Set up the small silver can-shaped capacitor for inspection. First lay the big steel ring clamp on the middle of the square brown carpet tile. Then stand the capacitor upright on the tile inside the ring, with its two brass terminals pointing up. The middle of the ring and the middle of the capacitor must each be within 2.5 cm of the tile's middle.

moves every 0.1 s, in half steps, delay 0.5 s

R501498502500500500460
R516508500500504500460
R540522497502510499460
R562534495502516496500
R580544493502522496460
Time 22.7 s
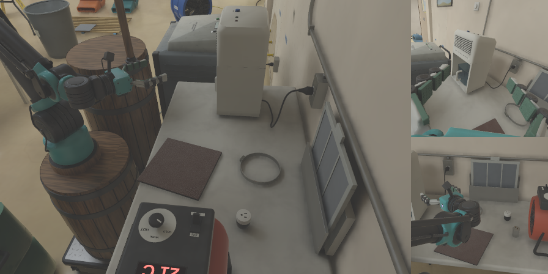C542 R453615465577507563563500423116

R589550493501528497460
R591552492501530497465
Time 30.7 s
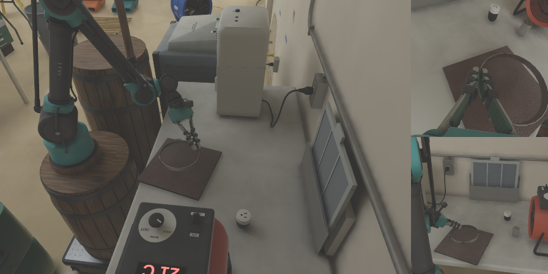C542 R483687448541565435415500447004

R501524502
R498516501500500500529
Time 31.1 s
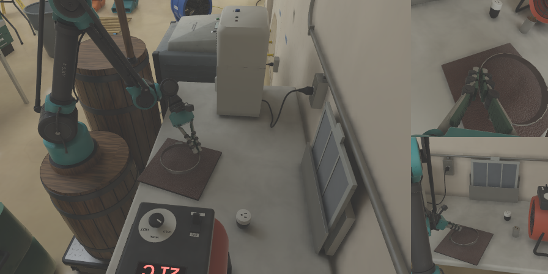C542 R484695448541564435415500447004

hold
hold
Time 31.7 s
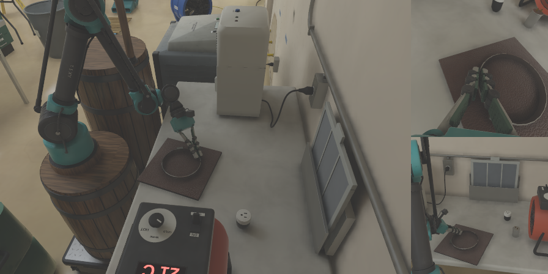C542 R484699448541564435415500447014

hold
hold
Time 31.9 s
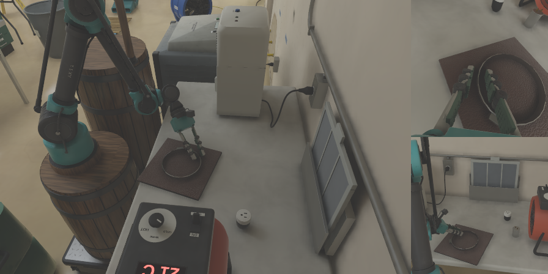C542 R484699448541564435415500447035

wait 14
R498466497
R498436485500502500540
R496428458500504500540
R495434430500506500540
R493452408499508498540
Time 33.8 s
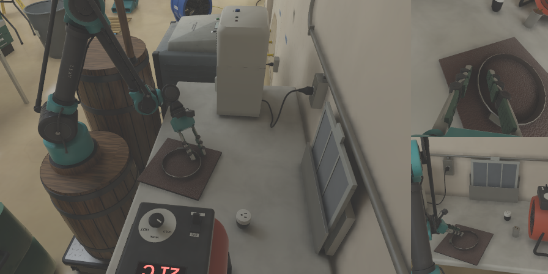C542 R484699448541564435415500447035

R492472395499510498540
R492484390497510499540
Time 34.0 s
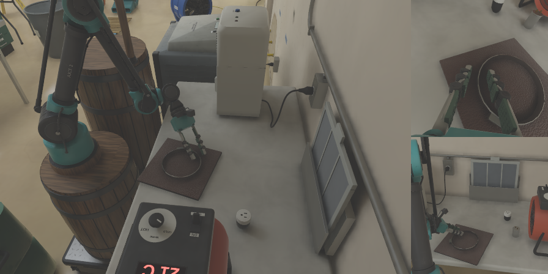C542 R484692447540565435415500447035

R492486390497512499500
R494486389497512499500
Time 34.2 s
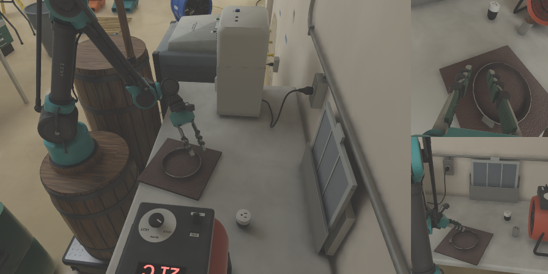C542 R484685440538565435414500449035

R493488388497512499500
R491488389499512498500
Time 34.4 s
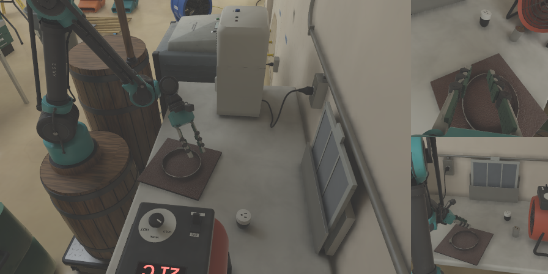C542 R483682428536565433412500453050

R492490390499512498500
R496500393497510499500
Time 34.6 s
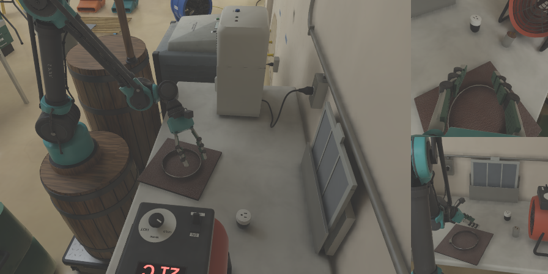C542 R482681419534565432411500455070

R497512399497508499500
R500526423497506499500
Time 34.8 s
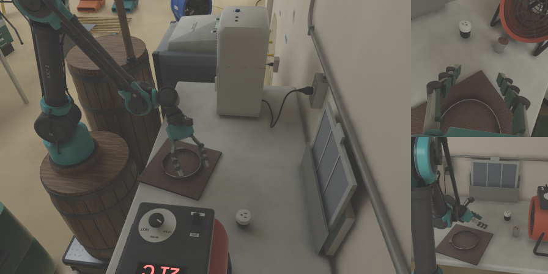C542 R482680407531565431409500459079

R502534450
R502522476
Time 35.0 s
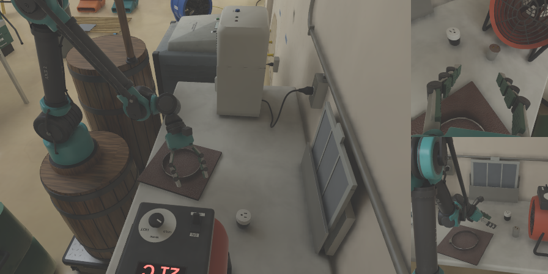C542 R481679395528565430407500463079

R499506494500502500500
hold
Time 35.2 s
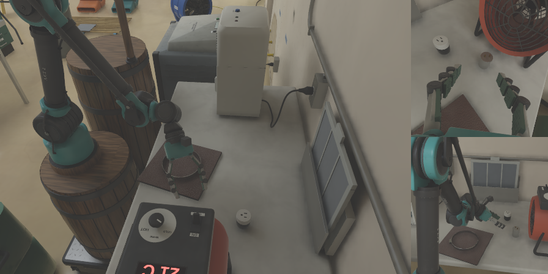C542 R481680383526565428406500466079

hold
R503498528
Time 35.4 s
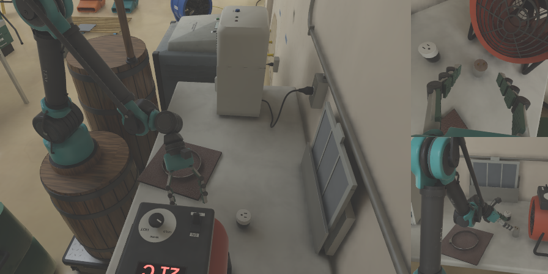C542 R482684374525564428405500468079

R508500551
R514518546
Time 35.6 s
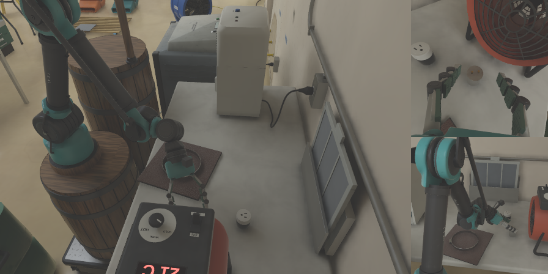C542 R482685373525564427405500468079

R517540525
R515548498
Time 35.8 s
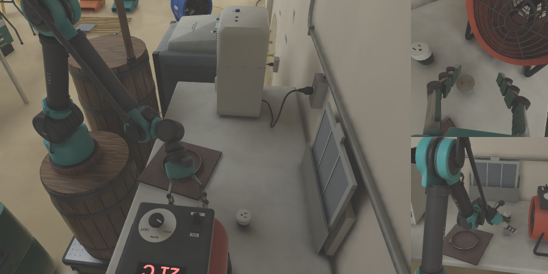C542 R482685373524564427405500469079

R511544479500500500460
R505532478500500500460
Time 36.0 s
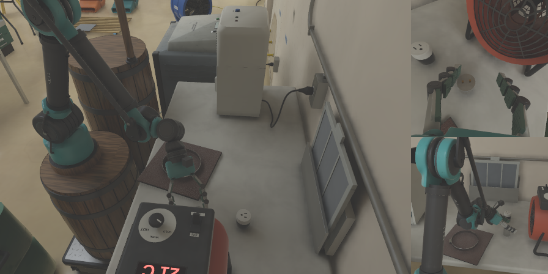C542 R482685378524564427405500469079

R503520486501500502460
R499508494
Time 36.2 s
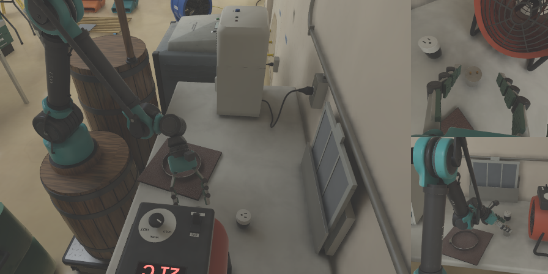C542 R485690382524564427405500469079

R499500498502500499460
R498498501501500497460
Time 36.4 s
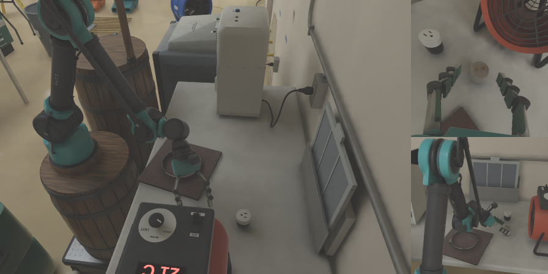C542 R486695379524564427405500469079

R498496501500500500460
R499496503500500500460
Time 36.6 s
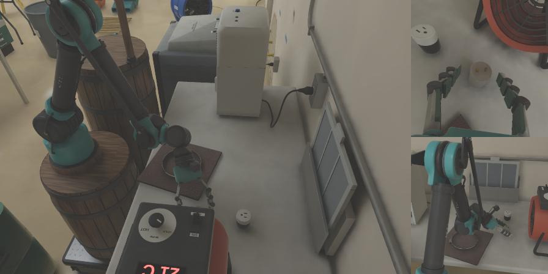C542 R487698378524564427405500469075

hold
hold
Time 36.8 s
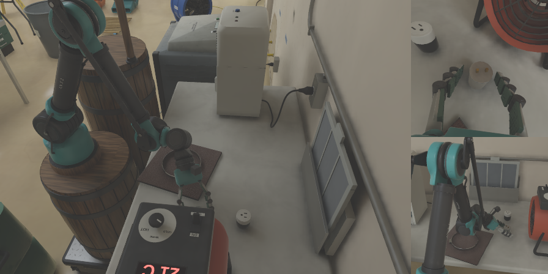C542 R487699377524564427405500469051

hold
hold
